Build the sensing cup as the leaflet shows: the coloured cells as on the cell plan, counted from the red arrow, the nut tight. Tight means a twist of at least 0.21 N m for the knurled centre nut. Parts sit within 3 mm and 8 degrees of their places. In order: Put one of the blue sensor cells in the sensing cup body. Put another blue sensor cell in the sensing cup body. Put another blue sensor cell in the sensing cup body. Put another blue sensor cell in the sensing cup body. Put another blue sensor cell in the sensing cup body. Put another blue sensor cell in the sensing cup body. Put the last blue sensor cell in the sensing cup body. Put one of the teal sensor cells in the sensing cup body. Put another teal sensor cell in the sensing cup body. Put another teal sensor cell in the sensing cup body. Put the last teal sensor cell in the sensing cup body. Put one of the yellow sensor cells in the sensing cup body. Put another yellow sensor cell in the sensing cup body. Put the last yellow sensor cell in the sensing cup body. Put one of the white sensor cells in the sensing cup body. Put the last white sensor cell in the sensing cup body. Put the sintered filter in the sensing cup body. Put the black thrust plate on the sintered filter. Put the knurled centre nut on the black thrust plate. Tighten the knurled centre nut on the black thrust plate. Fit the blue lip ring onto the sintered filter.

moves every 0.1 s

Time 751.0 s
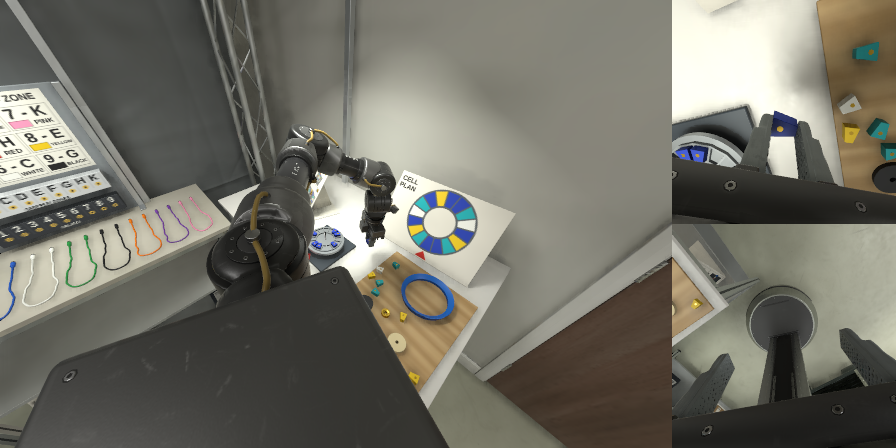C541 R569597235500600500540500408110e614509197 L529653405500599514524514404024e480555386 E567541

L443494540503510501500
L444493539503510501500
L443493539503510502500
L444494538503510502500
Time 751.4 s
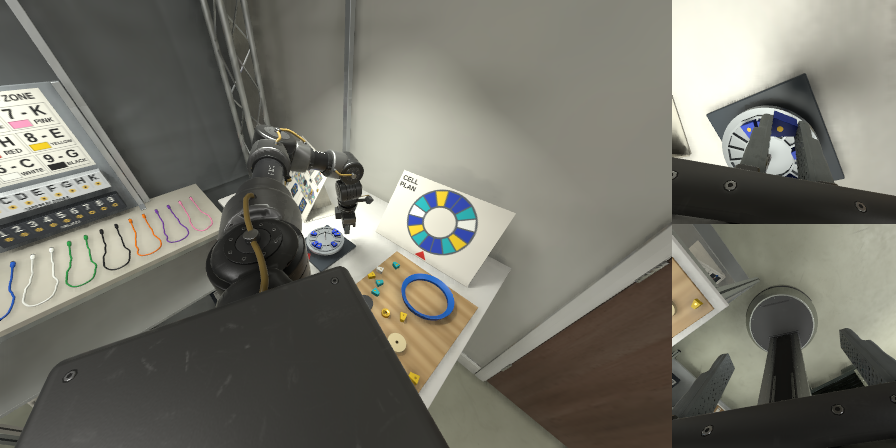C541 R569597235500600500540500408110e614509197 L507651420500599517510517402024e461554384 E567541

L445496538503510502500
L452504534503508502500
L461512527503507502500
L477518516
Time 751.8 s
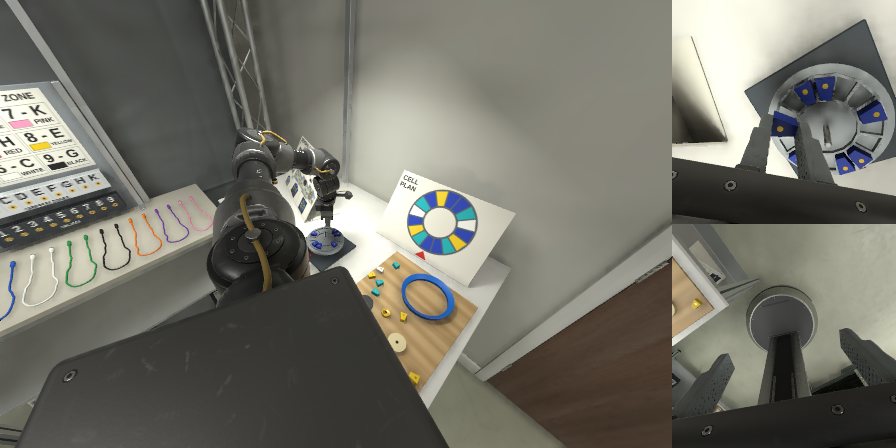C541 R569597235500600500540500408110e614509197 L491652431500598520500520402024e451555381 E567541

L490518507
L498511502
L500504500
L500500499
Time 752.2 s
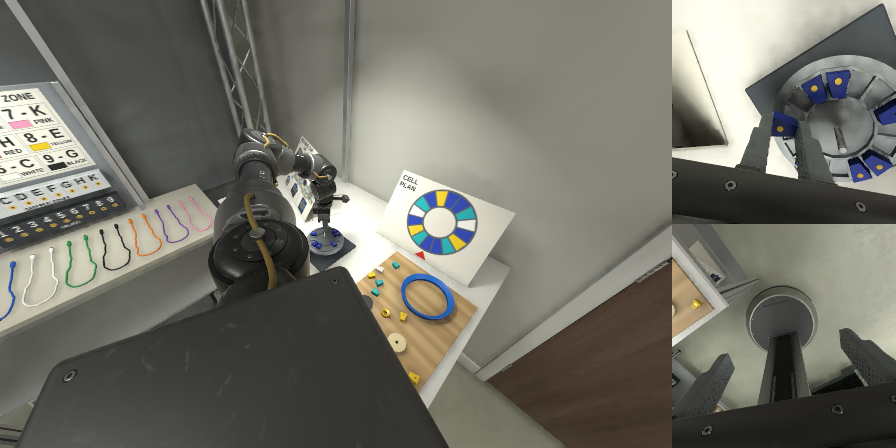C541 R569597235500600500540500408110e614509197 L488657433500598521499521402024e452556381 E567541

hold
hold
L500506499
L501511498499501499500
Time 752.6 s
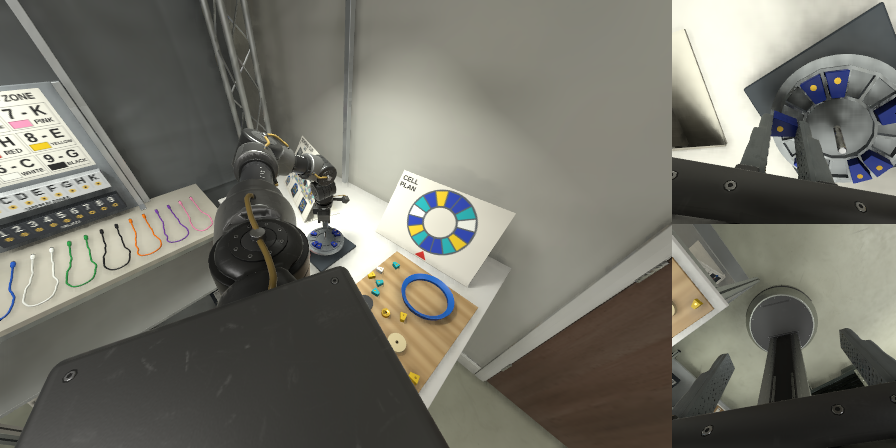C541 R569597235500600500540500408110e614509197 L488658433500598521499521402024e452556382 E567541

L501513498
L500509499
L500505497
L500502494499500500500
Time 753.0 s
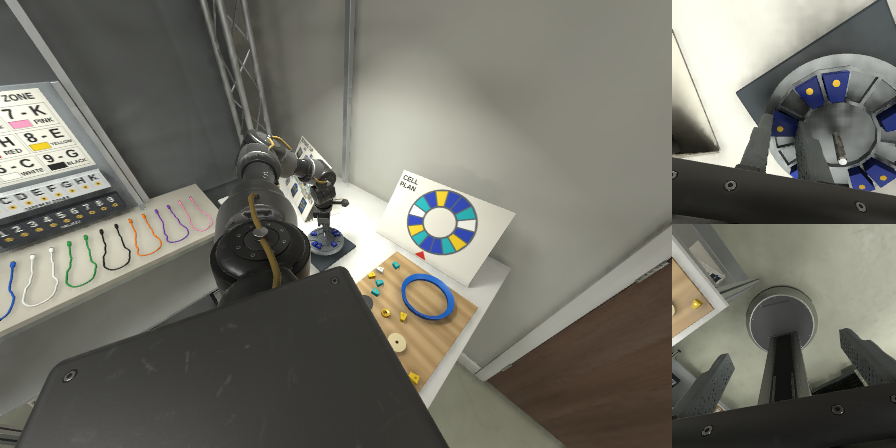C541 R569597235500600500540500408110e614509197 L488662432501598520498520402024e453557382 E567541

L500502495494500500500
L500502498488500501500
L500504500485500501500
L500504500485500501500
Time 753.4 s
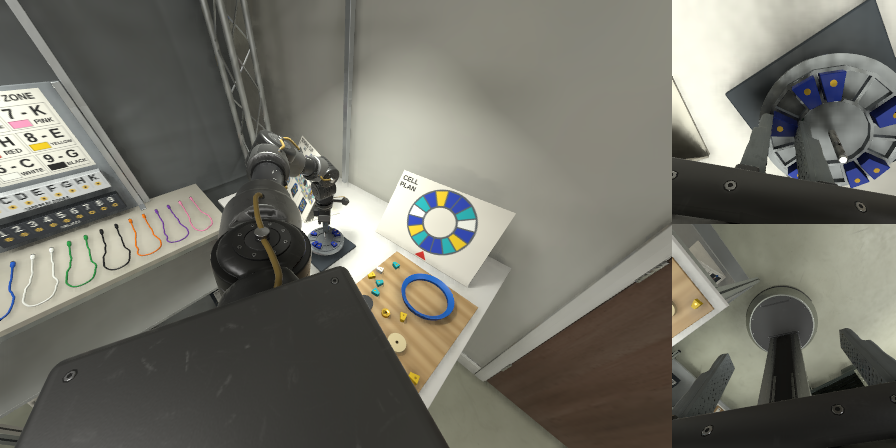C541 R569597235500600500540500408110e614509197 L488663431501600506498506400024e459558383 E567541

L500503499
L500501499496500500500
hold
hold
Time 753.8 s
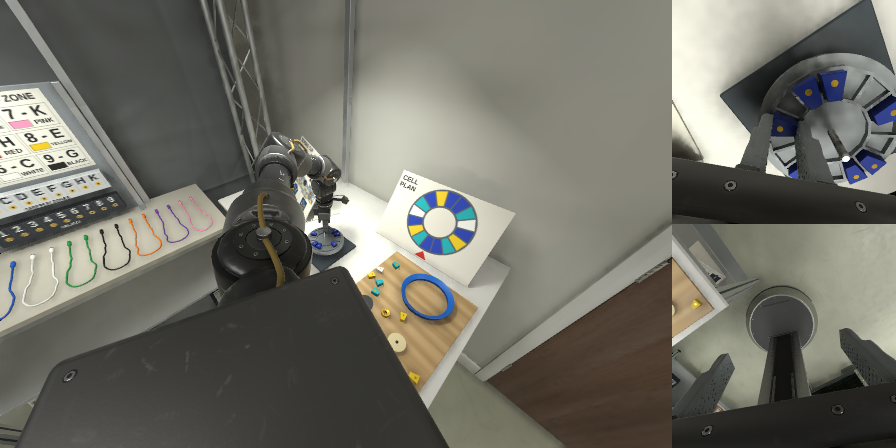C541 R569597235500600500540500408110e614509197 L489663432501600500498500400024e465559385 E567541

hold
L500500500
hold
hold
hold
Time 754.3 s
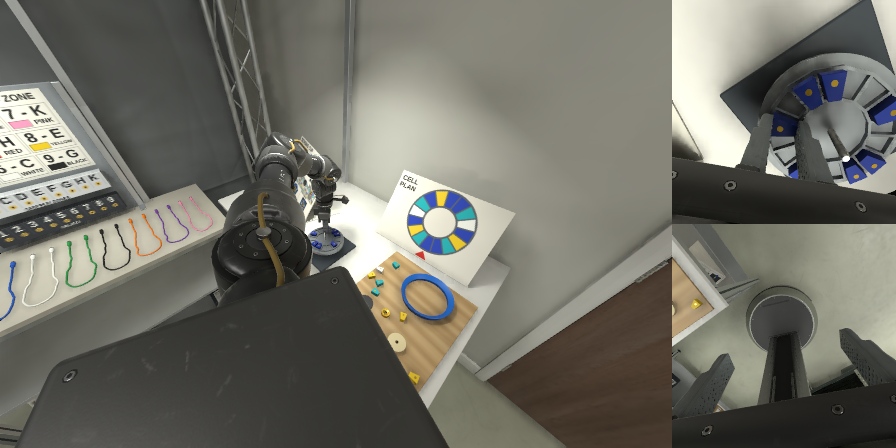C541 R569597235500600500540500408110e614509197 L488663432501600500498500400024e465559385 E567541

L500500500500500500510
L500500500500500500506
hold
hold
L500496499
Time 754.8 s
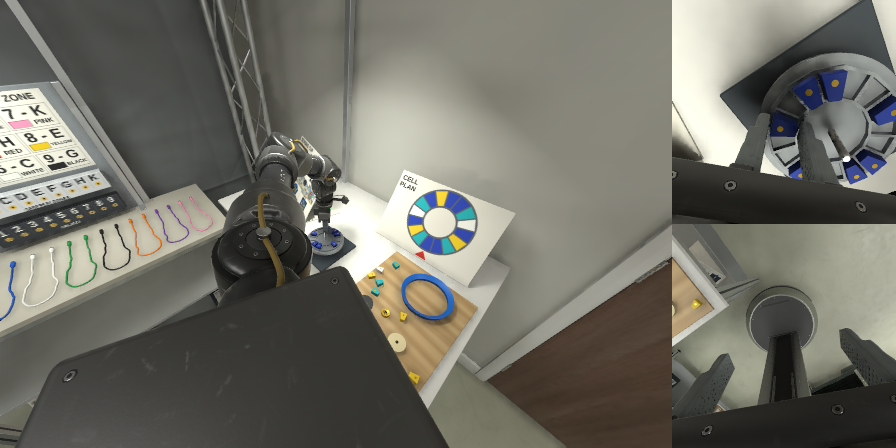C541 R569597235500600500540500408110e614509197 L488663432501600500498500400030e465559385 E567541

L500487498
L504478493500498500504
L513473479500494500500
L522476464500489500500
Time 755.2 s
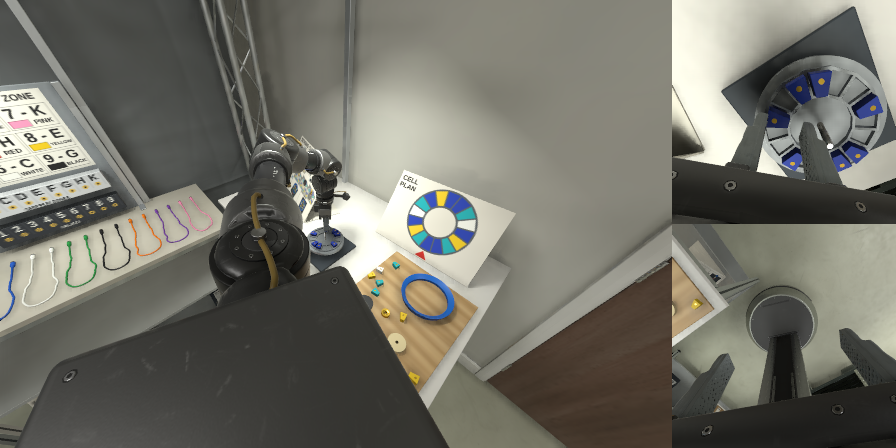C541 R569597235500600500540500408110e614509197 L490656428501600500501500400034e460556384 E567541

L530488452500485501500
L534500446500483501500
L536507442499483500500
L536509442499483500500
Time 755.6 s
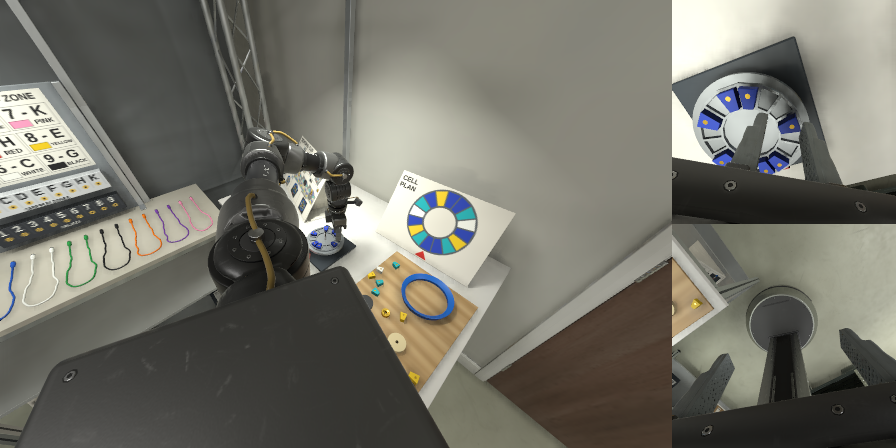C541 R569597235500600500540500408110e614509197 L503654409500600500522500402034e457555383 E567541

L536508442499482499500
L536508442500482500500
L535507441500482500500e531501506
L537508441499483500500
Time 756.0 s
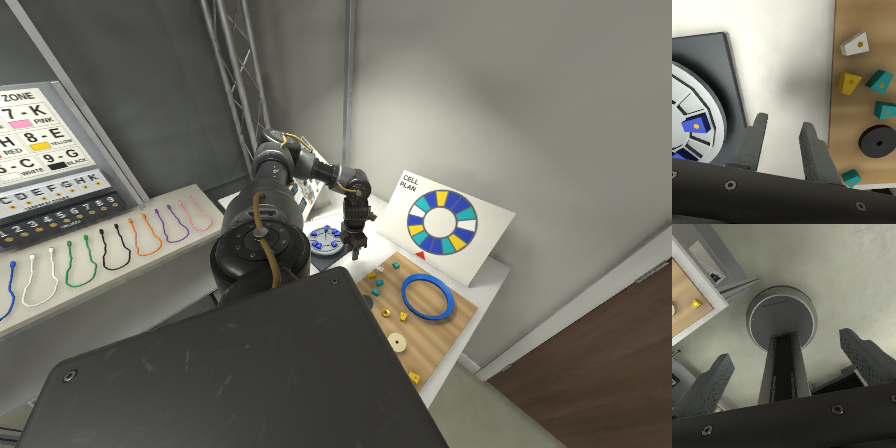C541 R569597235500600500540500408110e614509197 L517658387500600501544501410034e465557385 E567541

L536507443499483499500
L534510445499483500500
L529513451500485500500
L523517463500488500500
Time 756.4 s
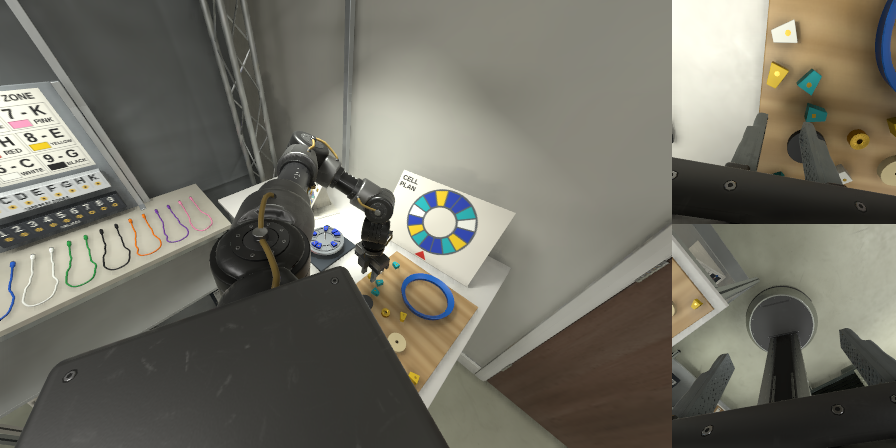C541 R569597235500600500540500408110e614509197 L530661366500600500563500422034e482559386 E567541

L513518478
L505516492
L500510499
hold
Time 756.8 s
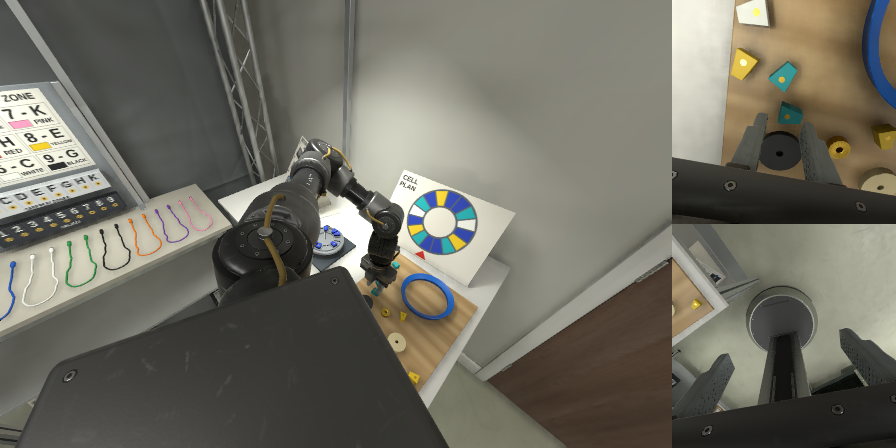C541 R569597235500600500540500408110e614509197 L533667361500600500567500426034e489564385 E567541

hold
L500499500500499500500
hold
hold
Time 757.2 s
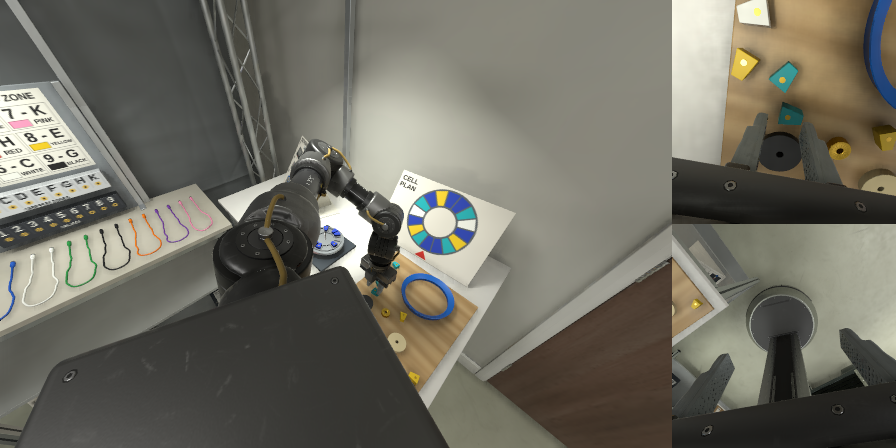C541 R569597235500600500540500408110e614509197 L534667361500600500568500426034e489564385 E567541

L502504497500502500500
L504509495499503500500
L504512495
L503511498
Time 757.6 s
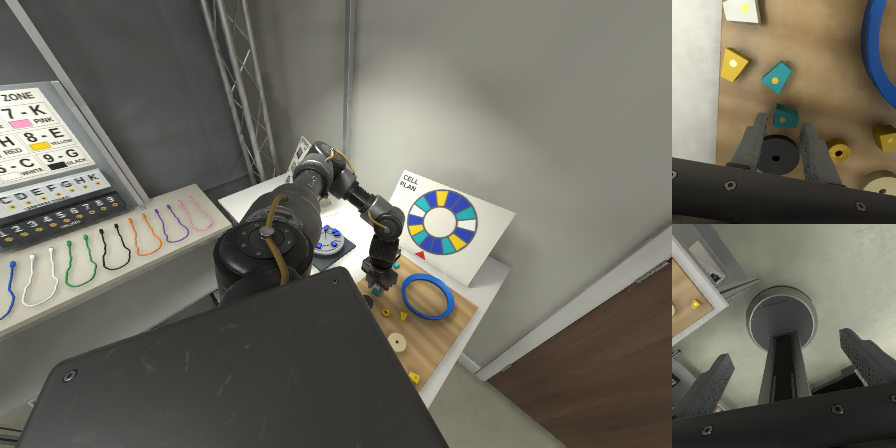C541 R569597235500600500540500408110e614509197 L535670360500600499566499425034e491565385 E567541

L501509499
L500506500501500500483
hold
hold
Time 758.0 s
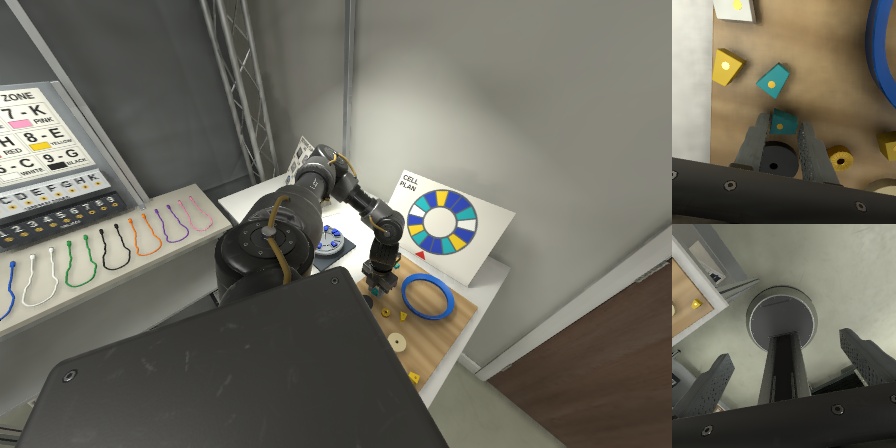C541 R569597235500600500540500408110e614509197 L535673360500600500566500425025e492567384 E567541

hold
L500498499
L500489500499500500493
L498477502
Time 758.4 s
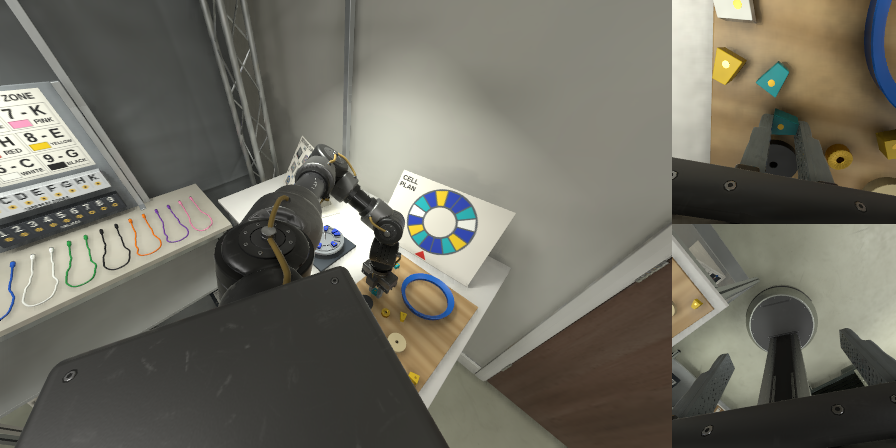C541 R569597235500600500540500408110e614509197 L535671359500600500566500425024e492566384 E567541

L491465513501502500500e481476505
L481460526503504501500e467473506
L469468542503506501500
L461482553504507502500
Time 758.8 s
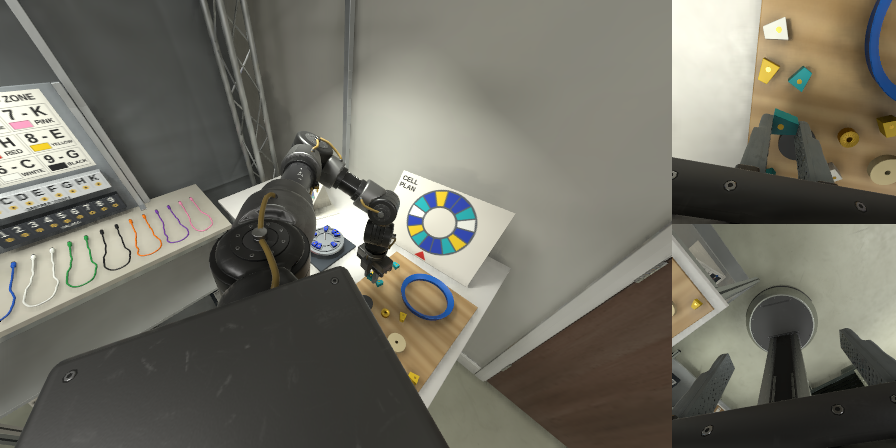C541 R569597235500600500540500408110e614510197 L528658368500600502562502422024e480558386 E567541

L457491559504507503500
L457492561505508503500
L458492560505508503500
L458491559505508502500
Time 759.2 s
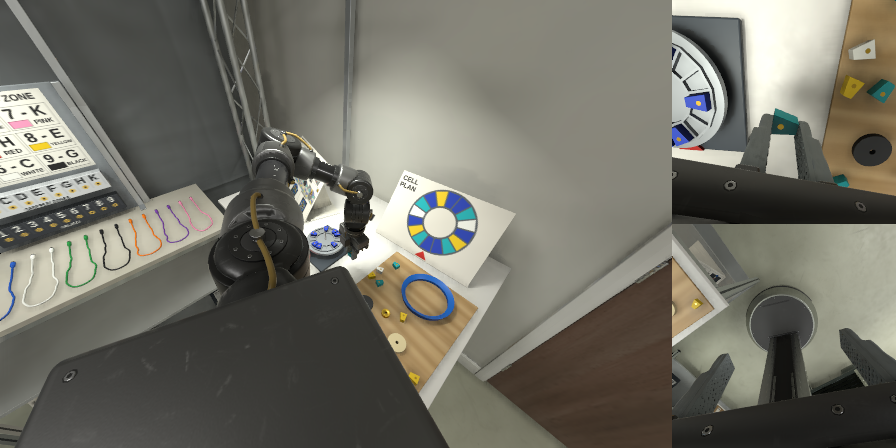C541 R569597235500600500540500408110e614510197 L514655388497600507555507417024e462556384 E567541

L457491559505508503500
L457491559505508503500
L457492559505508503500
L458494559505507503500
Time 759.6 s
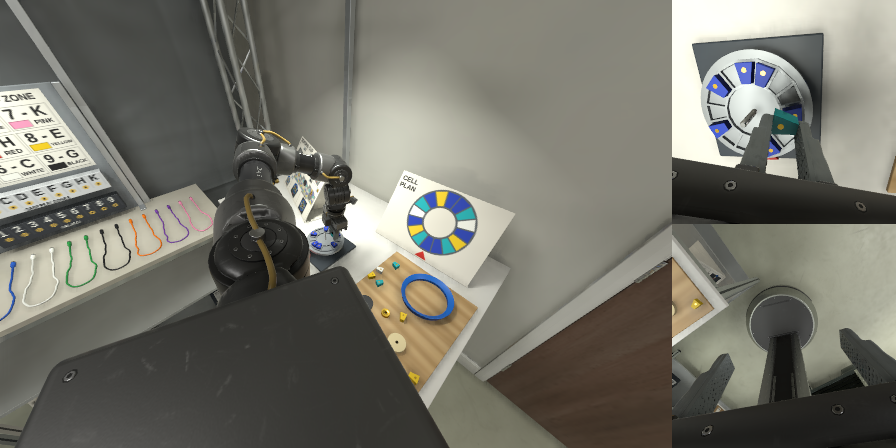C541 R569597235500600500540500408110e614510197 L495652413495599513544514411024e451555381 E567541

L462501554505507503500
L470509544504506502500
L480516528503504502500
L492518513
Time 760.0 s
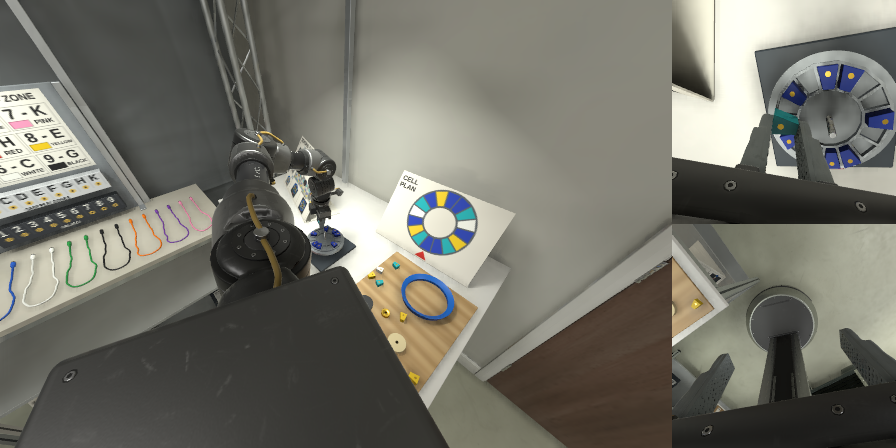C541 R569597235500600500540500408110e614510197 L482654431493598518537519409024e450555381 E567541

L500513503
hold
hold
L500500499
